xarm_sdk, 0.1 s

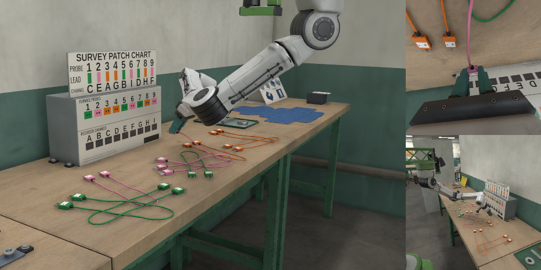R 887 -103 80, 58 3 -82, -5 100 0, 24. Base. Camera -16 1195 449, 50 -83 -24, -86 -52 2
arm.set_servo_cartesian([887.2, -103.2, 79.9, 179.7, 35.3, -177.2])
arm.set_gripper_position(215)
base.move(0.0, 0.0, 0.0)

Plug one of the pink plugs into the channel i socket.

arm.set_servo_cartesian([928.2, -129.6, 79.2, 179.8, 36.1, -179.4])
arm.set_gripper_position(126)
base.move(0.2, 0.0, 0.0)
